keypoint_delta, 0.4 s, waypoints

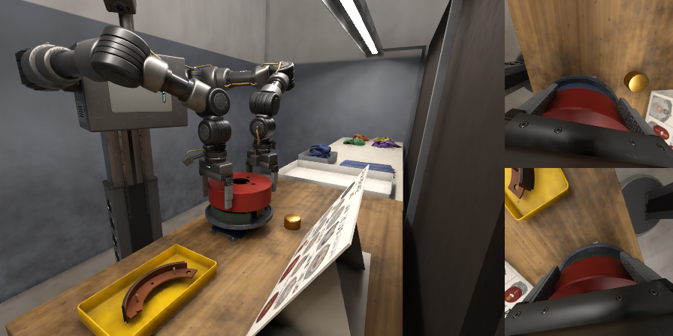R -108 296 689, -1 100 0, -70 0 71, 110. L 37 296 831, 0 100 1, 70 1 -71, 110. Base. Camera 425, 0 27 96, 100 -2 0

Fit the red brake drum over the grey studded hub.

R505497511502500505511501501 L489498493497497492499500494 B500500500
